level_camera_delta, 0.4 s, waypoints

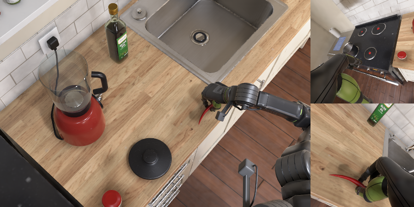R 212 1254 632, 1 100 -1, -73 1 69, 1, tips 15 35 125, 16 58 126, 6 44 69, -10 40 61, -21 39 55. L 93 840 124, 0 100 0, 100 0 7, 96, tips 15 12 123, 21 -106 124, 4 -106 125, -13 -107 122, -28 -104 102. Camera 1287, 1 89 46, 100 -1 0

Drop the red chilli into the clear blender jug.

R500481500500500500499t501509497i501491497m500500497r500500498l500501498 L500500500500500500500
